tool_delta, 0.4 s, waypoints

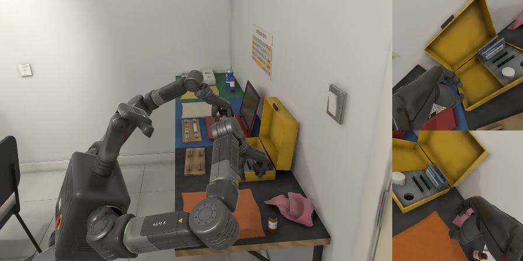R 153 613 961, -1 100 0, 90 1 44, 44, tips 15 17 124, 23 76 126, 6 76 125, -10 41 66, -22 40 59. L 83 569 1309, 4 100 0, -100 4 -3, 14, tips 15 -33 124, 24 -61 125, 6 -62 125, -10 -40 66, -21 -39 60. Base. Camera 713, -2 41 91, 100 5 0

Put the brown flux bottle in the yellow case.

R335468506499499515499t500500500i500500500m500500500r500500500l500500500 L501500500500500500500t500500500i500500500m500500500r500500499l500500500 B500500500
